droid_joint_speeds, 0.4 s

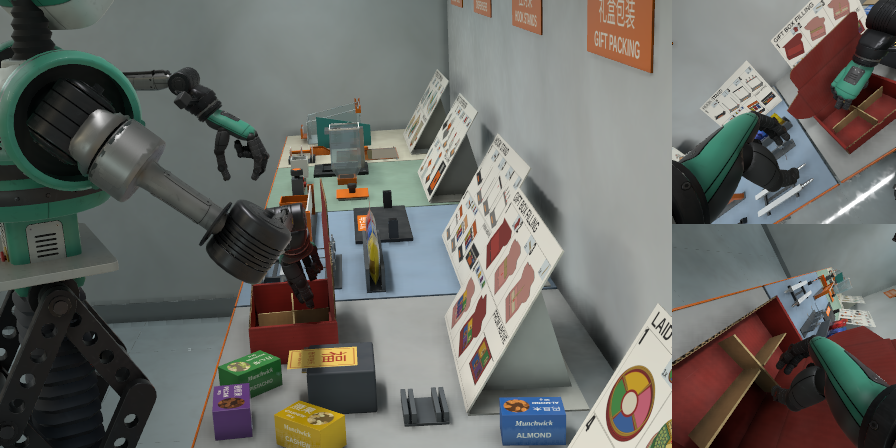R joints 47 26 -77 91 44 -44 -17, 450 48 80, 30 -7 -95, 21 98 -1, 25, tips 15 27 124, 24 67 125, 6 67 125, -10 40 66, -21 39 59. L joints 30 87 -33 123 83 -52 6, 417 281 293, -1 -1 -100, -87 50 0, 45, tips 15 -17 125, 24 -77 126, 7 -77 126, -10 -41 66, -21 -39 59. Torso joints 407. Base. Camera -198 -1546 697, 40 88 -26, 90 -43 -6

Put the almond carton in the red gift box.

[0.01, 0.01, 0.01, 0.03, 0.01, -0.03, 0.01, 0.66, 0.000, -0.014, 0.000, 0.000, 0.013, 0.000, 0.000, 0.015, 0.000, 0.000, 0.000, 0.000, 0.000, 0.000, 0.000, 0.00, 0.00, 0.00, 0.00, 0.00, 0.00, 0.00, 0.54, 0.000, 0.000, 0.000, 0.000, 0.000, 0.000, 0.000, 0.000, 0.000, 0.000, 0.000, 0.000, 0.000, 0.000, 0.000, 0.000, 0.000, 0.000, 0.000]
